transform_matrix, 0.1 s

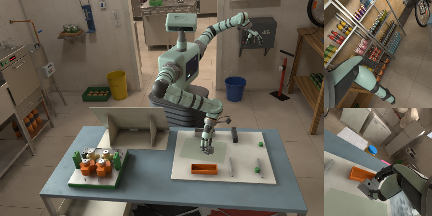R 398 -493 115, 1 -1 -100, -13 -99 1, 29, tips 13 18 104, 21 60 105, 6 60 105. L 360 471 330, 0 0 -100, -100 0 0, 81, tips 13 10 103, 18 -89 104, 3 -89 105. Base. Camera 787 -1454 1003, -47 71 -53, 86 51 -9
right matrix: 0.992 -0.128 0.009 0.398 -0.128 -0.992 -0.015 -0.493 0.011 0.014 -1.000 0.115; gripper: 0.029; thumb: 0.013 0.018 0.104; index: 0.021 0.060 0.105; middle: 0.006 0.060 0.105
left matrix: 0.000 -1.000 0.004 0.360 -1.000 0.000 -0.002 0.471 0.002 -0.004 -1.000 0.330; gripper: 0.081; thumb: 0.013 0.010 0.103; index: 0.018 -0.089 0.104; middle: 0.003 -0.089 0.105
base: 0.000 0.000 0.000

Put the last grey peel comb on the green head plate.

right matrix: 0.957 -0.289 0.006 0.377 -0.289 -0.957 -0.015 -0.510 0.010 0.013 -1.000 0.119; gripper: 0.014; thumb: 0.016 0.045 0.096; index: 0.019 0.047 0.102; middle: 0.005 0.047 0.101
